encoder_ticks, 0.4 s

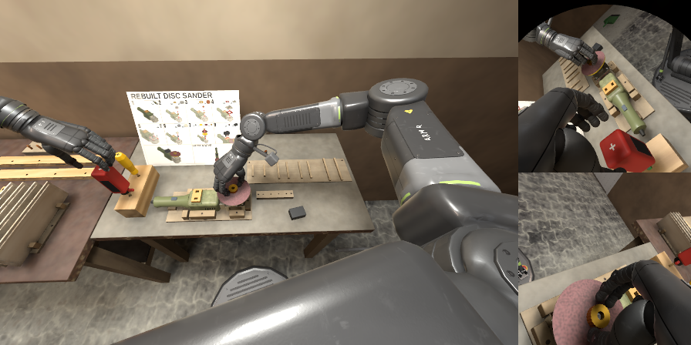R joints 86 33 -105 98 116 -49 -57, 388 -34 129, 0 0 -100, -30 95 0, 33, tips 15 23 124, 24 71 126, 6 70 126, -10 40 66, -22 39 60. L joints 72 44 -52 62 104 -109 -89, 493 318 251, 0 0 -100, 35 94 0, 62, tips 15 -8 124, 21 -85 125, 4 -86 125, -12 -86 122, -28 -88 109. Torso joints 357. Base. Head -17 53. Camera 66 -22 640, 56 -18 -81, -30 -95 0
3029,2423,856,3160,3363,1491,1400,33,15,23,124,24,71,126,6,70,126,-10,40,66,-22,39,60,2872,2554,1460,2749,3237,813,1032,62,15,-8,124,21,-85,125,4,-86,125,-12,-86,122,-28,-88,109,357,0,0,2048,1850,2657

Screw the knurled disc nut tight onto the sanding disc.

2991,2254,919,2932,3440,1094,871,33,14,23,124,24,71,126,6,70,126,-10,40,66,-21,39,60,2872,2555,1461,2751,3237,813,1033,62,16,-8,124,21,-86,125,4,-86,125,-12,-86,122,-28,-87,109,358,0,0,2048,1851,2656
